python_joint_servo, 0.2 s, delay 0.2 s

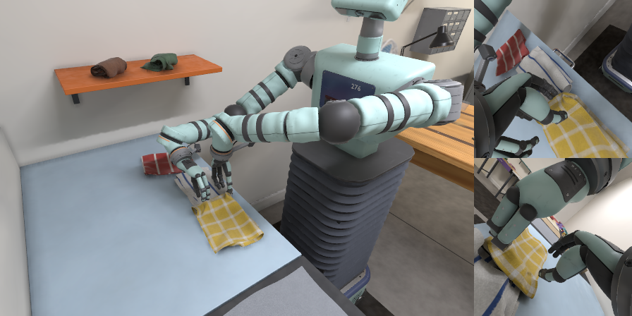R joints 53 22 -15 59 120 -96 -46, 569 -78 873, 0 43 -90, 0 90 43, 36, tips 12 15 104, 18 63 106, 3 64 105. L joints 100 14 -95 64 125 -70 -5, 488 -80 873, 0 43 -90, 0 90 43, 36, tips 12 -15 104, 18 -64 106, 3 -64 105. Torso joints 235. Base. Camera 864 502 1414, -49 -69 -53, -83 56 3
right.servo_j([0.917, 0.386, -0.262, 1.030, 2.096, -1.678, -0.808])
right.gripper.move(0.036)
right.move_thumb(0.012, 0.015, 0.104)
right.move_index(0.018, 0.063, 0.106)
right.move_middle(0.003, 0.064, 0.105)
left.servo_j([1.744, 0.240, -1.660, 1.110, 2.189, -1.226, -0.084])
left.gripper.move(0.036)
left.move_thumb(0.012, -0.015, 0.104)
left.move_index(0.018, -0.064, 0.106)
left.move_middle(0.003, -0.064, 0.105)
torso.move(0.235)
base.move(0.000, 0.000, 0.000)

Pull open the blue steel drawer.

right.servo_j([0.925, 0.420, -0.269, 1.075, 2.112, -1.701, -0.751])
right.move_index(0.018, 0.064, 0.106)
left.servo_j([1.762, 0.240, -1.636, 1.109, 2.206, -1.238, -0.079])
left.move_thumb(0.013, -0.015, 0.104)
left.move_middle(0.004, -0.064, 0.105)
